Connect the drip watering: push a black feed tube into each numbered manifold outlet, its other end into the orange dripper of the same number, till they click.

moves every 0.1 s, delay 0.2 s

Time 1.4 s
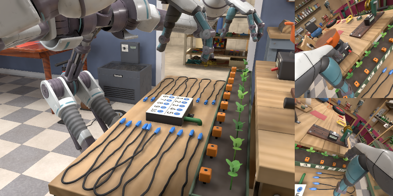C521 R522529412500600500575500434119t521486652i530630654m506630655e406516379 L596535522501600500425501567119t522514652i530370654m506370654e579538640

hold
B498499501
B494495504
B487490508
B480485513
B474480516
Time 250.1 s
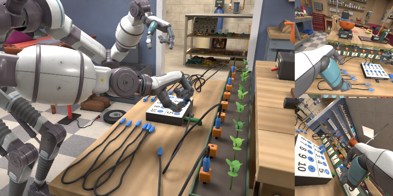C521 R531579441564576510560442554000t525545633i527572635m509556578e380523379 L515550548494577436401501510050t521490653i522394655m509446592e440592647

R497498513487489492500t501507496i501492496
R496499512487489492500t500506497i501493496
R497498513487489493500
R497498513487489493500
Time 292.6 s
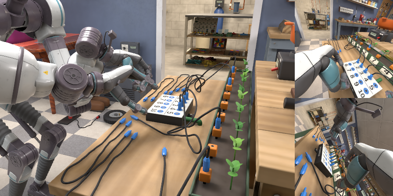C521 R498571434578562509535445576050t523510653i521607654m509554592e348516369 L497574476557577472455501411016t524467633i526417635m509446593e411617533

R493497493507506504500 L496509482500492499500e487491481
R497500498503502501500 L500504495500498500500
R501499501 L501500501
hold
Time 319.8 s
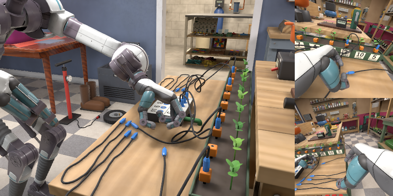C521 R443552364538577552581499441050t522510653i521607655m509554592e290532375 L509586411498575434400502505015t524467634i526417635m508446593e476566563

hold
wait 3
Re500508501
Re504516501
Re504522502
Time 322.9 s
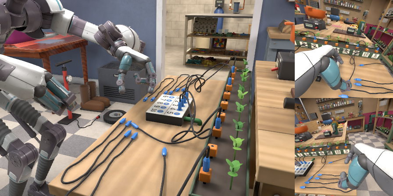C521 R453554378533577555586499449020t524528634i525584635m509554592e304554376 L491567452498575434400503506049t523489653i521394654m508446593e479563596

R527521536500481500500t500503499i500498500m499500500 L513491553e490487557
R526520534500481500500t500502500i500501500m500501500 L512491553e487485557
R525520533500481500500 L513491553500501500500e483485557
R525519532500481500500m500500501 L513491552500502500500e480483556
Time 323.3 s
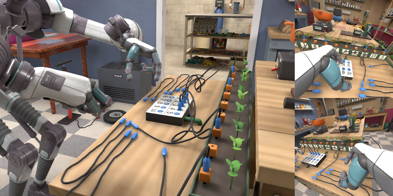C521 R465563394516577562597499475015t524532633i526581635m508554592e322565378 L496564474497576435400502507050t521491653i521394654m508446593e476558620

R525519533500481500500 L512491553e478480554
R525519534500481500500 L513491553501501501500e476478553
R525519535500481500500 L513490553e473477551
R527521536500482500500 L512491552e470476549
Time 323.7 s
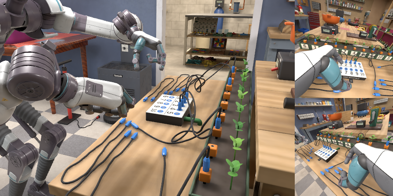C521 R475572408498577564600499504016t524533633i526584635m508554593e342574382 L502560497496576435400502508050t521491653i521394654m508446593e468551644

R528523538500482500500 L512491552
R527528537500483500500 L513491553500501501500
R525532534500486500500 L513491553
R517533524500491500500 L513491552
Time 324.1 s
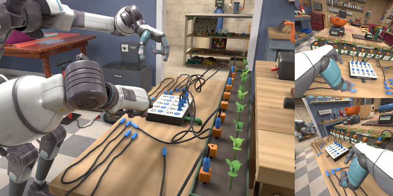C521 R485581424481576562595499531016t524533633i526584635m508554593e363578390 L507556520496576435400502509050t521491653i521394654m508446593e456541665

R509528513500495500500 L512491550
R503517504 L509492543
L507494533
L505497518
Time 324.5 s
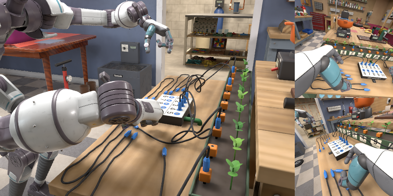C521 R492594433473576559590499543016t524533633i526584635m508554593e375583398 L513553542495576435400501510050t521491653i521394654m508446593e440531681

hold
hold
L500500499
R499501501
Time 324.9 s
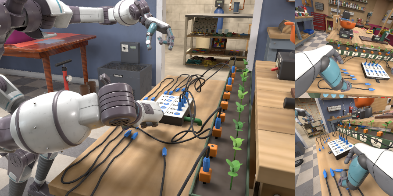C521 R492594433473576559591499542016t524533633i526584635m508554593e375583398 L514551548494576435400501510050t521491653i521394654m508446593e434526686

R497504509499499500500
R495508516499498500500
R495510514
R497511507500499500500
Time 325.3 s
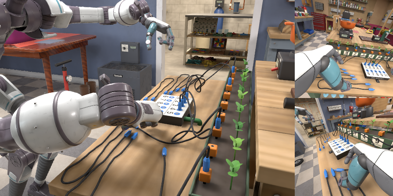C521 R491595435473577558590499543016t524533633i526584635m508554593e375584398 L514551548495576435400501510050t521491653i521394654m508446593e434526686

R499511502
R500510500
R500506500
hold
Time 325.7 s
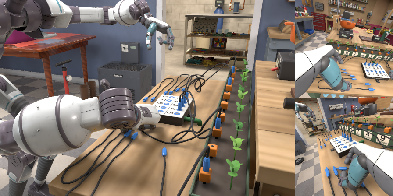C521 R490600438472577558590499544016t524533633i526584635m508554593e374586400 L514551548495576436400501510050t521491653i521394654m508446593e434526686

hold
Rt499501500i500499500
Rt499505500i501495500
hold
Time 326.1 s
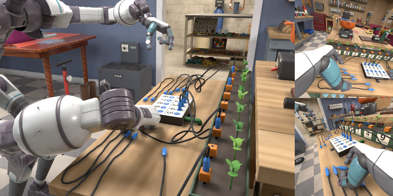C521 R490600438472577557590500545015t525533633i526584635m508554593e374586400 L514551548495576435400501510050t521491653i521394654m508446593e434526686

Ri500496500
Ri500496500
Ri500496500
Rt498503500i500496500
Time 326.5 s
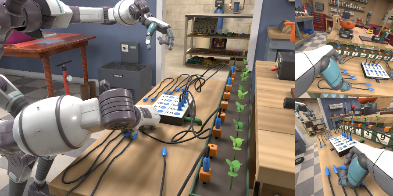C521 R490600438472577557590500544010t526536633i526578635m508554593e374586400 L514551548495576435400501510050t521491653i521394654m508446593e434526686

Rt498503500i500496500
Rt498504500i500496500
Rt498504500i500495500
Rt498505500i500495500
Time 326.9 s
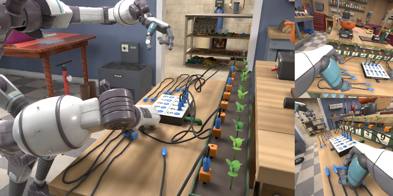C521 R490600438472577557590500544006t526537633i527573635m508554593e374586400 L514551548495576435400501510050t521491653i521394654m508446593e434526686

Ri500495500
Rt498502499i500498499
Rt499507497i501494497m500500497
Rt499511496i502490495m500499496
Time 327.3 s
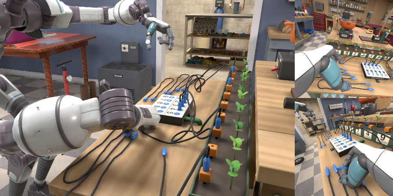C521 R490600438472577557590500544001t526540634i527569636m508554593e374586400 L514551548495576435400501510050t521491653i521394654m508446593e434526686

Rt499512495i502490494m500500496
R500502500t499512495i502490495m500500496
R500500500t499513495m500500496
R500498500m500500496
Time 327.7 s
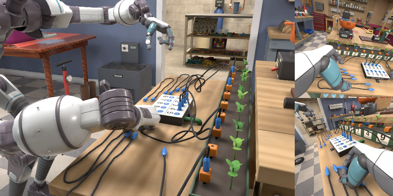C521 R490600438472577557590500544000t526541633i528567634m508554589e374586400 L514551548495576435400501510050t521491653i521394654m508446593e434526686

R501494500m500500496
R500491500t500509496i501492496m500500496
R500489500t500506498i501495498m500500496
R500490500m500500497
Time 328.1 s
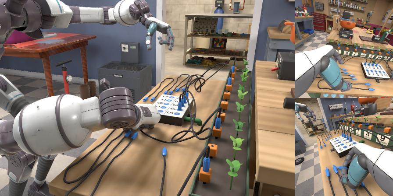C521 R490599438472577557590500544000t525541634i528567635m509554583e374586400 L514551548494576435400501510050t521491653i521394654m508446593e434526686

R500489500t500507497m500501498
R500490500m500502498
R500493500
hold
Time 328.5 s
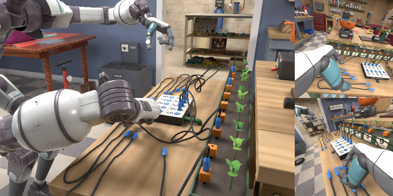C521 R490594438472577557590499544000t525541634i528568636m509555580e374585399 L514551548494576435400501510050t521491653i521394654m508446593e434526686

hold
hold
R504486501497499497500t500508497i501494497
R509472501494498493500t500508496
R514464501491498489500i501492496
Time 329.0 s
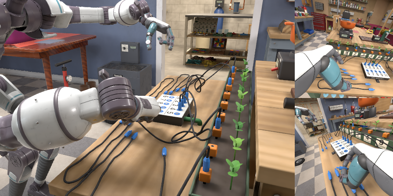C521 R490593438472577558590500544000t525541634i528568636m509556579e375584399 L514551548494576435400501510050t521491653i521394654m508446593e434526686

R518466501489498487500i501493496
R520468501488497486500t501507497
R521473501488497486500e514483496
R521477502488498486500
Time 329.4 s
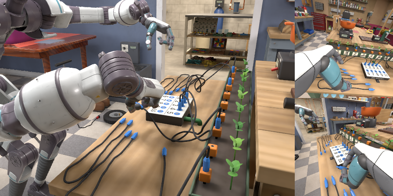C521 R496580438482587547588492548000t524542634i528568636m509556579e380579397 L514551548495576435400501510050t521491653i521394654m508446593e434526686

R521479502487498486500i501492496
R521482502487497486500i501493496
R521485503488497486500
R521489503488498486500
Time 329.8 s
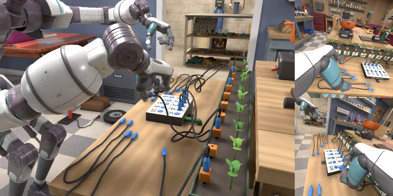C521 R505570438499596529583484553000t525542634i527568636m509556579e385572396 L514551548494576436400501510050t521491653i521394654m508446593e434526686

R520491503488498486500i502492496
R519492503488497486500i501493496
R519493504487497485500i501493496
R519495504487497485500
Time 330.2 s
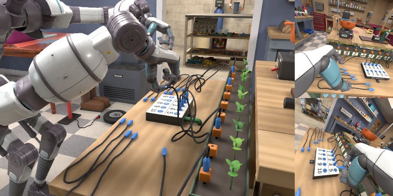C521 R515565438518598512577479560000t525542634i528568636m509556579e390570398 L514551548494576436400501510050t521491653i521394654m508446593e434526686

R519496504488497486500
R519496504488498486500
R519497504488498486500
R519498504488497486500t501508497i502492495
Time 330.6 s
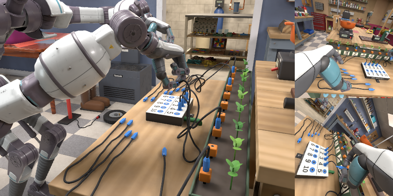C521 R524562439538593496569475568000t525542634i527568636m509556579e391570399 L514551548495576436400501510050t521491653i521394654m508446593e434526686

R519498504488497486500t501507497
R519499504487497486500t501508497
R520499505487497485500
R521500505488498485500
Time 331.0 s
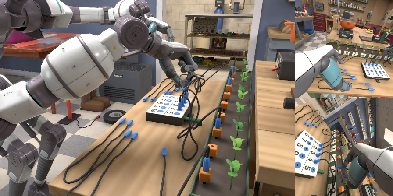C521 R534560440556581482561475575000t525542634i528567636m509556579e393572401 L514551548495576436400501510050t521491653i521394654m508446593e434526686

R522501505488498486500t500509496i501491494
R524503504487497486500t500510496i501490494
R526505503487497486500t501512495i502488493
R529509501488497486500t501513494i503487492
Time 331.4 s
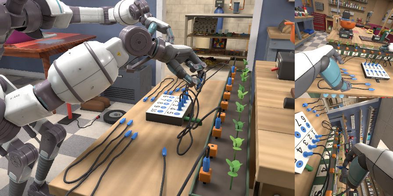C521 R544559442572563471553477582000t525542634i528567636m509556579e394575404 L514551548495576436400501510050t521491653i521394654m508446593e434526686

R531512499489498486500t501514493i503486491
R530515496493499491500
R526515494497499496500
R515508495
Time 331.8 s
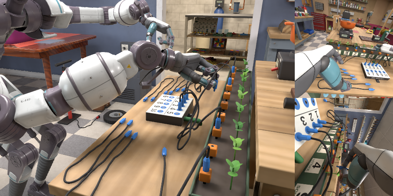C521 R557562442584541465545483587000t525542634i527567636m509556579e398577408 L514551548495576436400501510050t521491653i521394654m508446593e434526686

R504503497
Rt501512495i502487492
Rt500508497i501491495
Rt500506497i500493495
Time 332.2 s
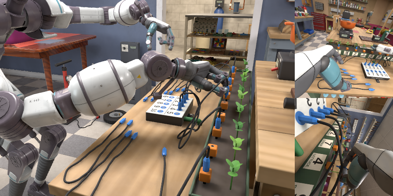C521 R564566440586537464544484588000t525542633i528567636m509556579e401576410 L514551548494576436400501510050t521491653i521394654m508446593e434526686

hold
hold
R500503501496499501500t500506498
R499506502493498501500
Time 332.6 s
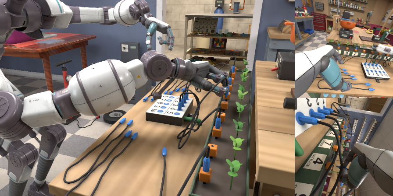C521 R564566440586537464544484588000t525542633i527568636m509556579e401576410 L514551548494576435400501510050t521491653i521394654m508446593e434526686

R499506501491498501500
R499506501492498501500
R499504501495499501500
hold
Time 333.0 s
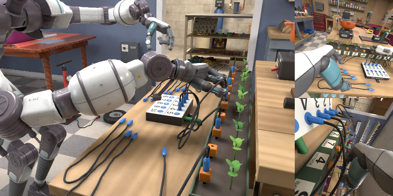C521 R563567441586535463542492590000t525542634i527568636m509556579e401574409 L514551548494576435400501510050t521491653i521394654m508446593e434526686

hold
hold
R500501499501499501500
R500501499502499502500
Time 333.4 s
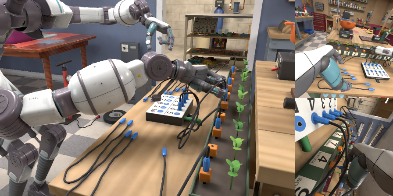C521 R563568441586534462542496591000t525542634i527568636m509556579e401574409 L514551548494576435400501510050t521491653i521394654m508446593e434526686

R500502499
R500504500
R500504501
R500503501
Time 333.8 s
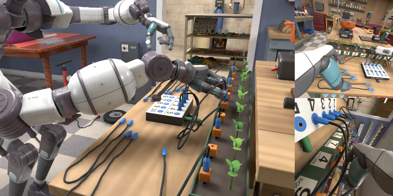C521 R563569440586536463541495591000t525542634i527568636m509556579e401573408 L514551548495576435400501510050t521491653i521394654m508446593e434526686

hold
Rt501507497i502492495
Rt501509497i502490495
Rt501510496i502489493
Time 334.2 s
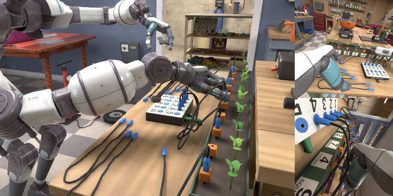C521 R563570441586536463541495591000t524542634i527568636m509556579e401573408 L514551548495576435400501510050t521491653i521394654m508446593e434526686

Rt502513494i503486491
R500502499t503519491i504481487m500500501
R500503499t503521490i505480486
Rt503522489i505479485
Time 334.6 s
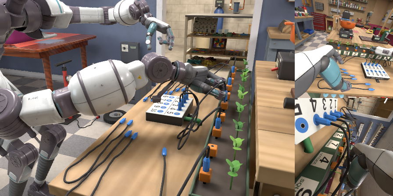C521 R563570441586536463541495591000t525542634i527568636m509556579e401573408 L514551548495576435400501510050t521491653i521394654m508446593e434526686

R501504500t503521489m500500499
R501506500502500500500
R501508500504500500500
R500507499503500501500
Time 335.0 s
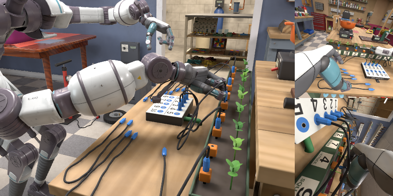C521 R563570440586536464541495591000t525543634i527568636m509556579e401573408 L514551548495576435400501510050t521491653i521394654m508446593e434526686

R500507500
R501506500
hold
hold
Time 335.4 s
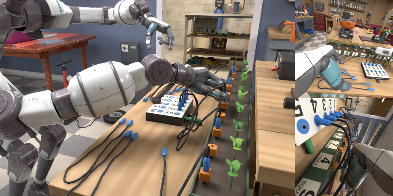C521 R563571440586538465541492591000t524543634i527568636m509556578e400574408 L514551548495576435400501510050t521491653i521394654m508446593e434526686

R501506500503500500500t504524487i506476482
R500509500505500501500t505528484i507472478
R500511500505500501500t505529483i507472477
R501513500505500501500
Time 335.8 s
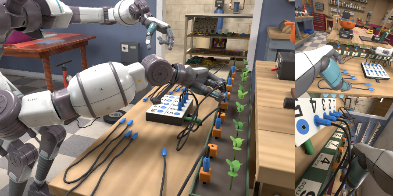C521 R563571440586538466541490591000t524543634i527568636m509556578e400574408 L514551548495576435400501510050t521491653i521394654m508446593e434526686

R501514500506500501500
R501515500506499502500
R501517500506499502500t507529481i507472478
R501517500505500501500
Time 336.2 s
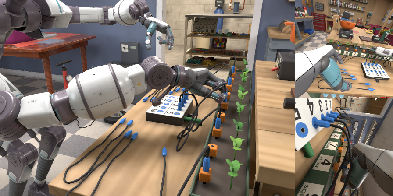C521 R563572440586541469541483590000t521544633i527568636m509556578e400575409 L514551548495576435400501510050t521491653i521394654m508446593e434526686

R501517501503500501500
hold
Rt510529482i507470477
hold
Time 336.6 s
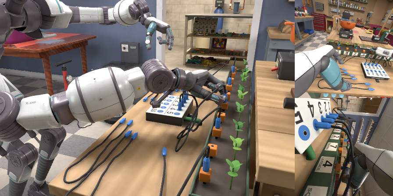C521 R563574440585544472540478589000t519545633i527569637m509556578e399575409 L514551548495576435400501510050t521491653i521394654m508446593e434526686

R501511500
R501507500t509520489i505479484m500499503
R500502500t507503497i501499494m500498509
R500500500t505490502i499513498m500499508
R499500500t505487502i498515498m500499510
R497497501t502486503i498514501m500500507
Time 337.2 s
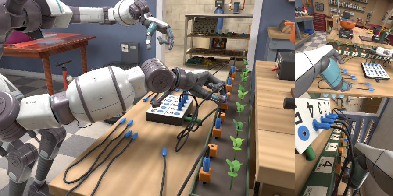C521 R563574440585544472540479589000t519544633i527569636m509554582e399575408 L514551548495576435400501510050t521491653i521394654m508446593e434526686

R495495501t501495499i499505500
R492493503t500500499
R488492503
R480487503
